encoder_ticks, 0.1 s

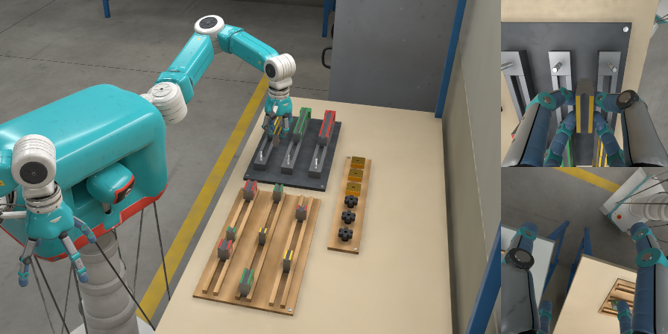R joints 115 81 -76 109 123 -104 -34, 375 -294 1145, 0 -1 -100, 0 100 -1, 126, tips 0 -73 123, 72 0 123, 0 72 123, -72 0 123. L joints 91 130 -90 124 -73 85 -98, 247 533 983, 0 -1 -100, -33 -94 1, 22, tips 0 18 122, 17 0 123, 0 -18 122, -18 0 122. Torso joints 386. Base. Camera 1140 -657 1871, -53 63 -56, 77 64 0
3353,2971,1185,3283,3445,859,1663,126,0,-73,123,72,0,123,0,72,123,-72,0,123,3078,3531,1029,3463,1220,3015,931,22,0,18,122,17,0,123,0,-18,122,-18,0,122,386,0,0,2048

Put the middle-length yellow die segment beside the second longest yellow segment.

3352,2972,1185,3284,3444,860,1663,126,0,-73,123,72,0,123,0,72,123,-72,0,123,3064,3625,1013,3469,1216,3017,839,7,0,-7,106,-20,-1,93,0,16,96,17,-1,95,386,0,0,2048
